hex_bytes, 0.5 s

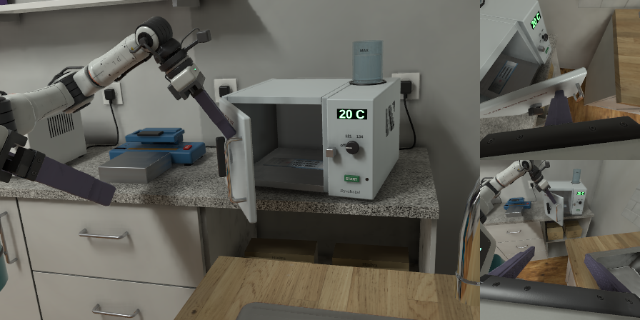R -229 173 560, 36 57 74, 86 12 -50, 128. L -41 239 1050, 54 84 2, 1 2 -100, 0. Camera 445, -2 28 96, 100 7 0

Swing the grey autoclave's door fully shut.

8007FF800800800800000BD0611ACEA3091F4CBFF0
